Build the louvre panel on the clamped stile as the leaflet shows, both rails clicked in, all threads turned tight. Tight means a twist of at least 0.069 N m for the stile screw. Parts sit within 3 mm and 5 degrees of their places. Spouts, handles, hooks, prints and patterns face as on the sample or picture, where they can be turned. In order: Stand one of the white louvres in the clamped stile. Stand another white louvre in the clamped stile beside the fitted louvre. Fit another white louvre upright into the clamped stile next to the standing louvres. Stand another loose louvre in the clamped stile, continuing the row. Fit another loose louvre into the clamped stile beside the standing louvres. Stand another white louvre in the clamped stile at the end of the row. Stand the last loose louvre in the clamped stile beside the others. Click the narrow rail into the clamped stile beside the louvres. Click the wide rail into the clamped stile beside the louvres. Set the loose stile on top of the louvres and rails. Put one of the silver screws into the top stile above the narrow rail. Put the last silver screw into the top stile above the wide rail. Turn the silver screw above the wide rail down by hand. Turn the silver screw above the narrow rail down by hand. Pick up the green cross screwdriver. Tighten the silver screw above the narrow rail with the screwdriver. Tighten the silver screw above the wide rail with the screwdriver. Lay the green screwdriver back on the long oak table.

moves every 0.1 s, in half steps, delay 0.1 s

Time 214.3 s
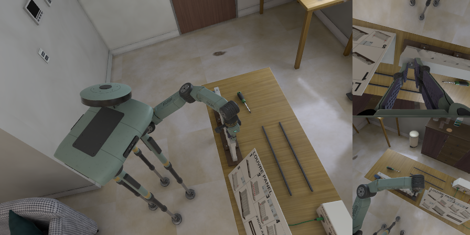C552 R506776405500600501457499590015e455748470

R494500505499382498500
R494500502500384500500
R494500502500386500500
R494500502500386500500
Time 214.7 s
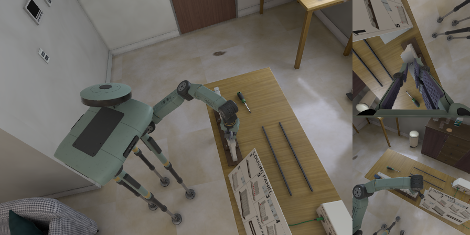C552 R505776405500600500403500525015e453744472

R494498499498382501500
R495500497500382500500e491486502
R495500497500384500500e497496503
R495500497500384500500e500502500
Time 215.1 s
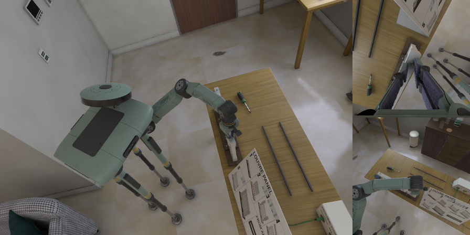C552 R504776405500600500420500440015e450740473

R496500495500384500500e502504499
R497500493500384500500
R499500493500386500500e502500496
R501500494500386500500
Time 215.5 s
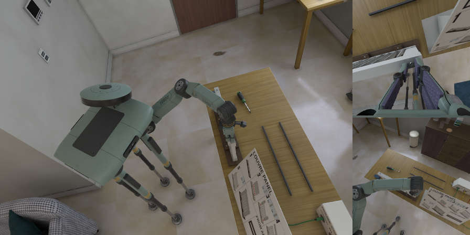C552 R503776404500600500495500400015e450740473

R502500493500384500500e502502493
R503500495500382500500e505506493
R505502496500384500500e502502493
R506502498500384500500e503504495
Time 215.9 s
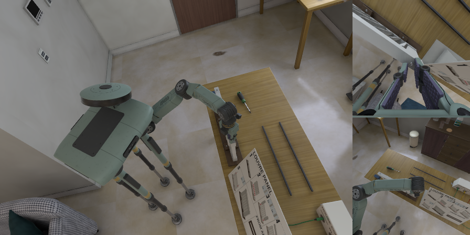C552 R504776403500600500574500432015e451741472

R506502498500382500500
R506502498500384500500
R504500499500392500485
R503498500500436500500
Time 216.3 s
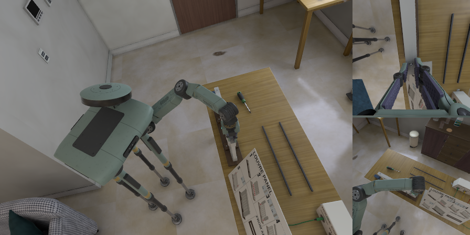C552 R505776402500600500599500515015e450739470

R503500500500478500500
hold
hold
hold
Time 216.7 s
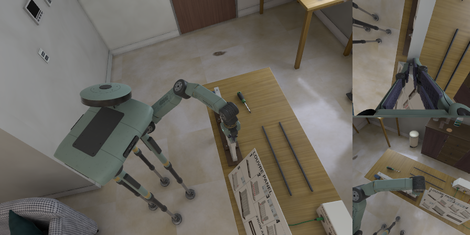C552 R505776402500600500594500533008e449737470

hold
hold
R499500498500550500500
R496500498500600500500
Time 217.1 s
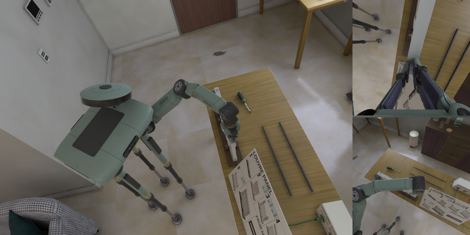C552 R505776402500600500598500518007e450738470

R494500499499614498500
R494500502499618498500
R495500504500620500500e513528507
R495500504500616500500
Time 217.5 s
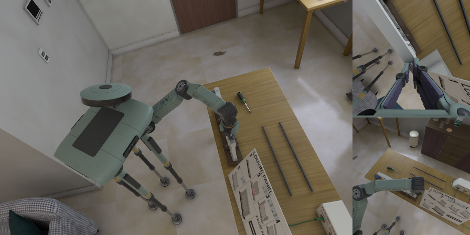C552 R504776403500600500583500445007e451741471

R497500505500614500500
R497500505500618500500
R499500506500614500500
R501500507500616500500
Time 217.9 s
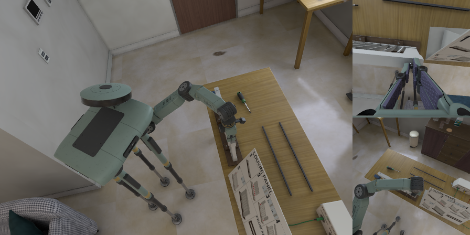C552 R503776403500600500511500401007e454746472

R502500506500618500500
R502500506500616500500
R504500505500618500500
R505500503500616500500e502498496
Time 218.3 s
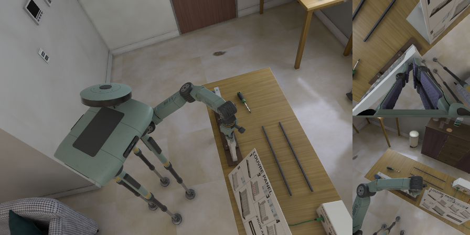C552 R504777405500600500422500438007e456751473

R505500503500614500500
R507500502500618500500
R507500502500616500500e499496496
R507500499502614499500
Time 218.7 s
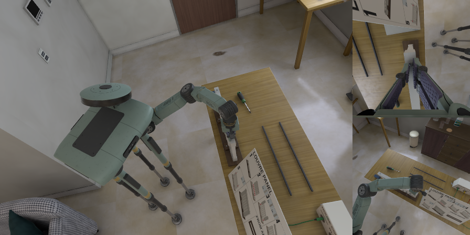C552 R505777405499600500400499510007e456751472

R507500499502618499500
R506500498500618500500
R505500496500616500500e497492497
R505500496500616500500
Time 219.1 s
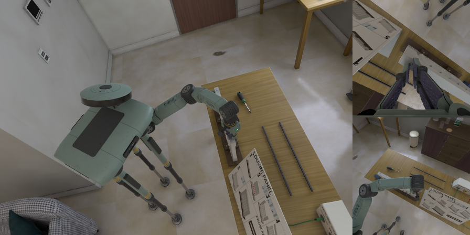C552 R506777404500600500445500583007e456752471

R503500495500616500500
R503498495500616500500
R501498494499616498500
R501498494499606498500
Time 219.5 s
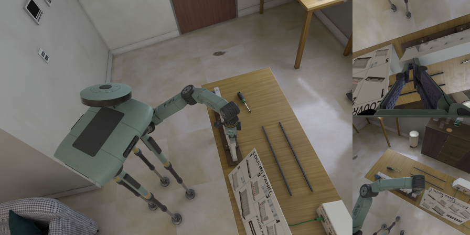C552 R506777403499600500530500595007e457752469

R500498497502566499500
R502498499502522499500
R503498500499504498500
hold
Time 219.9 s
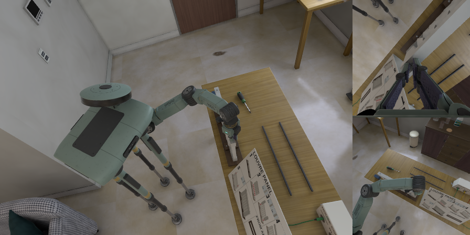C552 R506777403500600500565500576007e457753469

R500500500500500500500
hold
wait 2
R500500500500500500510
R500500500500500500507
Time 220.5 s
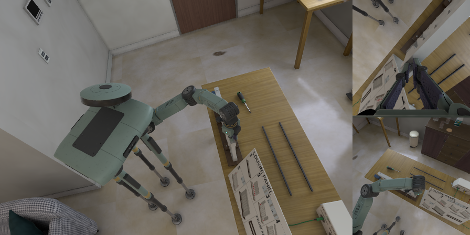C552 R506777403500600500565500576007e457753469

hold
hold
R500500500500496500500
R501498502500460500500e489476506
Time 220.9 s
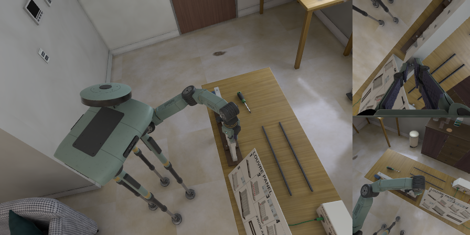C552 R506777403500600500565500576014e457753469

R505496503500414500500
R505496506500388500500
R502498506500382500500
R498500507500384500500
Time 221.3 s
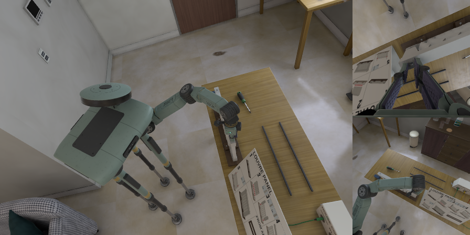C552 R507776404500600500505500600014e455748470

R497500505500386500500
R498500507500384500500
R497500505500384500500
R494498502500386500500
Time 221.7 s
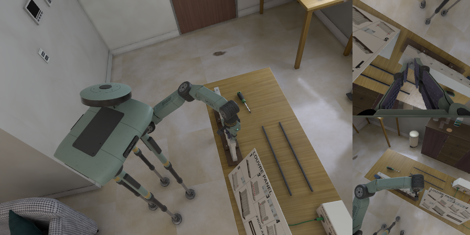C552 R506776405500600500434500575014e453745472

R494500502500386500500
R493500501500384500500
R493500501500384500500
R494498499500384500500e494492502
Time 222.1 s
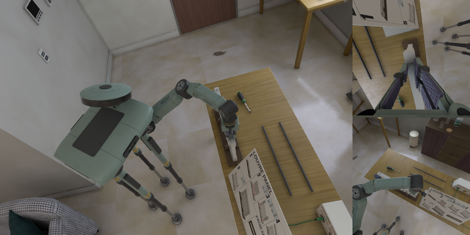C552 R505776405500600500401500487014e450740473

R495500497500382500500e506510501
R496500495500384500500
R496500495500386500500e502502499
R496500495500386500500e503504497
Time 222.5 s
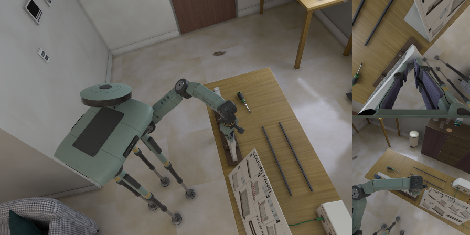C552 R503776405500600500448500415014e450740473

R499502493500382500500e502502496
R501500492500384500500e503502495
R502500493500384500500
R503500495500382500500e501500494
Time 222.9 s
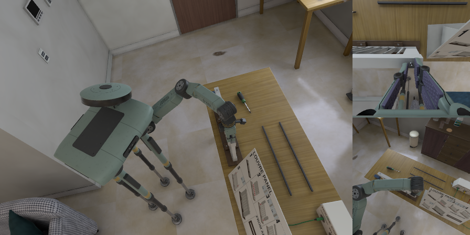C552 R503776403500600500522500402014e451741472

R503500495500384500500e502506496
R505502496500382500500
R506502498500384500500e502502496
R506500498500386500500
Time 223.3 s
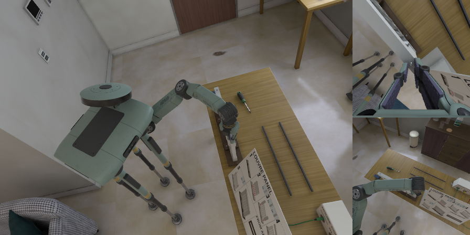C552 R504776402500600500590500456014e450740471

R506502501500388500500
R504500502500422500500
R503498500500470500500
R502500499
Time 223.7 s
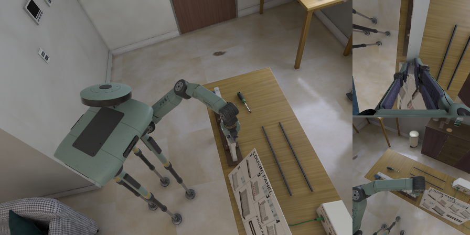C552 R505776402500600500596500529014e450738470

hold
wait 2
R500498500
R500500500
R500502500
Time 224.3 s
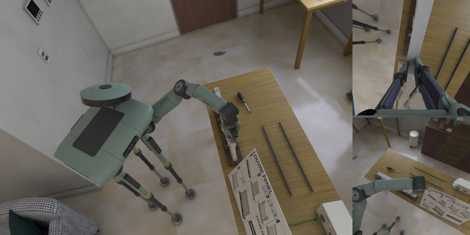C552 R505776402500600500595500532014e450738469

hold
hold
R498500501
hold
hold
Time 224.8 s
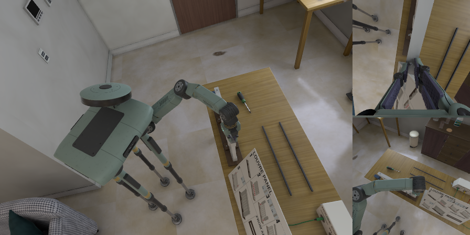C552 R505777402500600500595500532014e450738470

R500500500500500500485
hold
hold
R502500499
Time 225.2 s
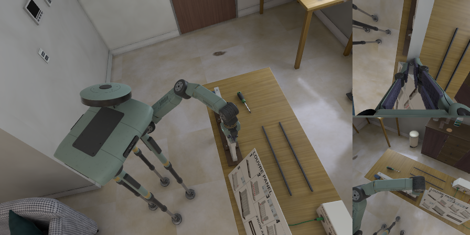C552 R505777402500600500595500532008e450738470

hold
hold
hold
hold
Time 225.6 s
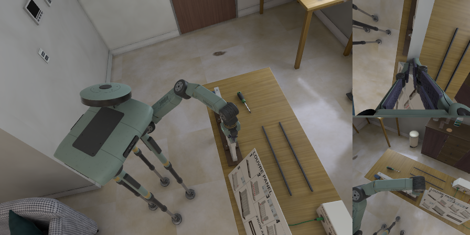C552 R505777402500600500595500532007e450738470

R499500498499548498500
R494500499499598498500
R494500499500614500500
R496500501500618500500
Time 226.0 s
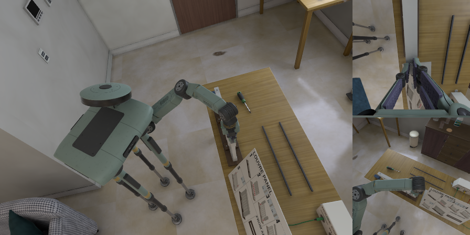C552 R505777402500600500600500497007e451740471

R495500504500618500500e513528507
R495500504500614500500
R497500505500614500500
R498500507500616500500
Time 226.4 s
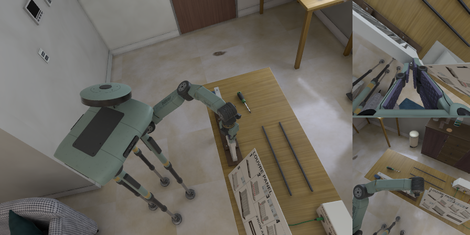C552 R503777403500600500560500420007e453745472

R499500506500616500500
R501500507500618500500
R501500507500616500500
R502500506500616500500
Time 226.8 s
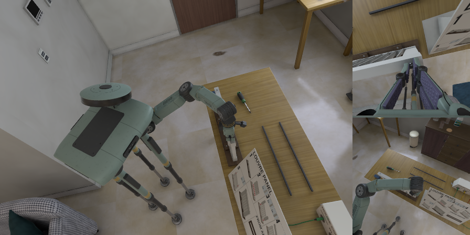C552 R503777404500600499466500406007e455750473

R504500505501614502500e502504496
R507500505500618500500
R505500503500616500500
R507500502502616499500e500500497
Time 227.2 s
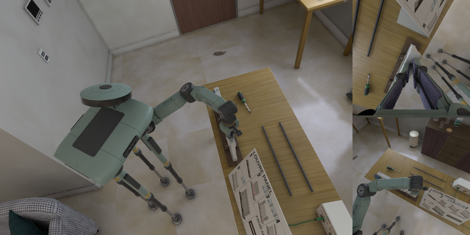C552 R504777405500600500410499456007e456751473

R507500502502614499500e496484495
R507500499500614500500
R507500499500614500500
R506498498500616500500
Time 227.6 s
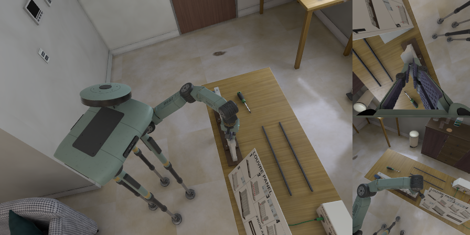C552 R505777405500600500414500551007e456751471

R505498496500618500500e496490495
R505498496499616498500
R503498495499614498500
R501498494502616499500
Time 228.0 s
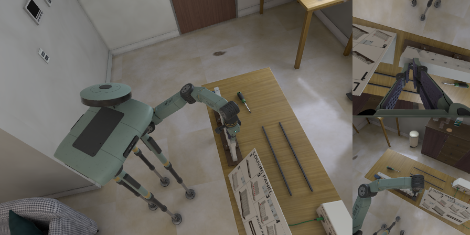C552 R506777404500600500475500597007e456751471

R501498494502618499500
R499498496500610500500
R500498497499566498500
hold
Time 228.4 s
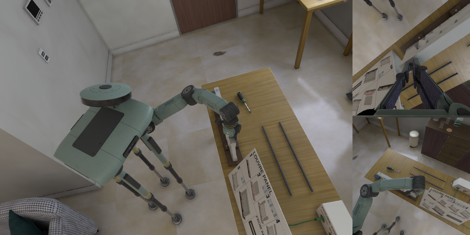C552 R506777403500600500557500582007e457753469

hold
R503498500500500500500
hold
hold
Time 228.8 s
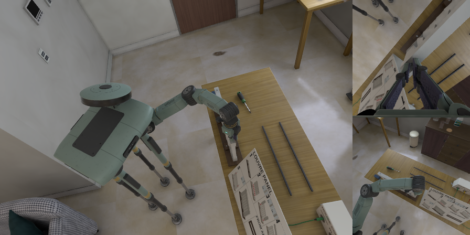C552 R506777403500600500565500576007e457753469

R500500500500500500500
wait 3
R500500500500500500510
R500500500500500500508
hold
